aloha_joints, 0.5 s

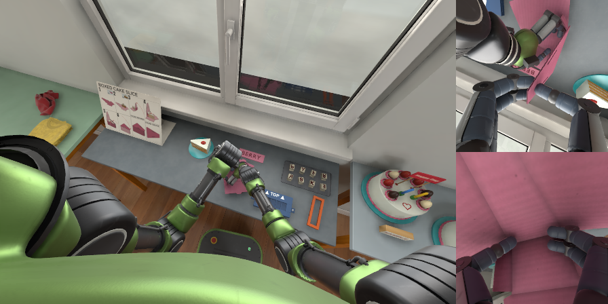R joints -32 5 68 -9 -28 -120, 476 89 8, 1 53 -85, -98 15 9, 44, tips 0 -31 129, 12 30 130, -12 30 130. L joints -25 -5 113 -29 -100 -61, 477 82 188, 38 -28 -88, -1 95 -31, 0, tips 0 12 129, 12 -4 129, -12 -6 132. Torso joints 751. Base. Camera 95 14 960, 48 10 -87, 21 -98 0
[-0.431, -0.083, 1.968, -0.508, -1.750, -1.067, 0.00, 0.000, 0.012, 0.129, 0.012, -0.004, 0.129, -0.012, -0.006, 0.132, -0.557, 0.081, 1.183, -0.162, -0.483, -2.089, 0.35, 0.000, -0.031, 0.129, 0.012, 0.030, 0.130, -0.012, 0.030, 0.130, 0.751, 0.000, 0.000, 0.000]

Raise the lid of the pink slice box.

[-0.440, -0.076, 1.964, -0.506, -1.759, -1.060, 0.11, 0.000, 0.023, 0.129, 0.012, -0.015, 0.130, -0.012, -0.018, 0.131, -0.553, 0.095, 1.142, -0.136, -0.481, -2.107, 0.42, 0.000, -0.040, 0.133, 0.012, 0.029, 0.131, -0.012, 0.030, 0.131, 0.751, 0.000, 0.000, 0.000]
